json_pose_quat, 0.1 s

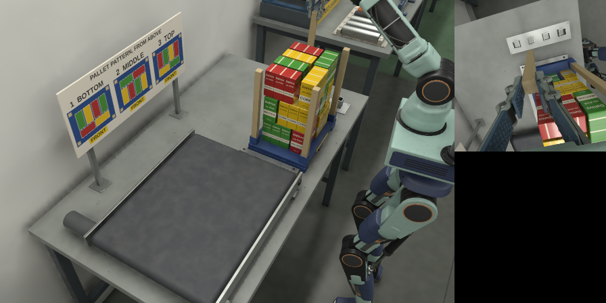R 483 -340 346, 0 -1 -100, -99 11 -1, 21. Base. Camera 174 1191 1065, 29 -66 -69, -91 -41 0
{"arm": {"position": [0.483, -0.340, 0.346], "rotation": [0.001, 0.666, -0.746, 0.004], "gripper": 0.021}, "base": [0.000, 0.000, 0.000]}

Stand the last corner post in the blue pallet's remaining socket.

{"arm": {"position": [0.507, -0.284, 0.347], "rotation": [0.001, 0.663, -0.749, 0.004], "gripper": 0.012}}
